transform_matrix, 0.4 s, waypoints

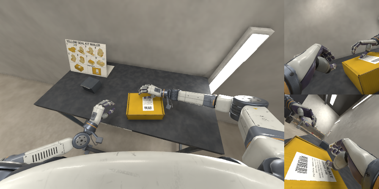R 526 -5 114, 17 69 -70, 18 68 71, 38, tips 16 23 124, 21 75 126, 4 75 125, -12 76 122, -27 78 109. L 406 181 162, 67 -49 -56, -64 0 -77, 15, tips 15 -32 124, 21 -62 125, 4 -61 125, -13 -62 122, -28 -65 109. Base. Head 0 54. Camera 121 0 677, 59 0 -81, 0 -100 0
right matrix: -0.968 0.179 0.173 0.526 0.249 0.682 0.688 -0.005 0.005 0.709 -0.705 0.114; gripper: 0.038; thumb: 0.016 0.023 0.124; index: 0.021 0.075 0.126; middle: 0.004 0.075 0.125; ring: -0.012 0.076 0.122; little: -0.027 0.078 0.109
left matrix: -0.377 -0.640 0.669 0.406 -0.871 0.000 -0.491 0.181 0.314 -0.768 -0.558 0.162; gripper: 0.015; thumb: 0.015 -0.032 0.124; index: 0.021 -0.062 0.125; middle: 0.004 -0.061 0.125; ring: -0.013 -0.062 0.122; little: -0.028 -0.065 0.109
base: 0.000 0.000 0.000
head: 0.001 0.938

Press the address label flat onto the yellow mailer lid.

right matrix: -0.965 0.189 0.184 0.522 0.263 0.686 0.678 -0.026 0.002 0.703 -0.712 0.141; gripper: 0.088; thumb: 0.010 -0.014 0.121; index: 0.021 0.091 0.125; middle: 0.004 0.090 0.125; ring: -0.012 0.090 0.122; little: -0.027 0.090 0.109
left matrix: -0.377 -0.641 0.668 0.407 -0.871 0.000 -0.491 0.181 0.315 -0.767 -0.559 0.180; gripper: 0.069; thumb: 0.015 -0.003 0.124; index: 0.021 -0.089 0.125; middle: 0.004 -0.089 0.125; ring: -0.013 -0.091 0.122; little: -0.028 -0.091 0.109
head: 0.003 0.937
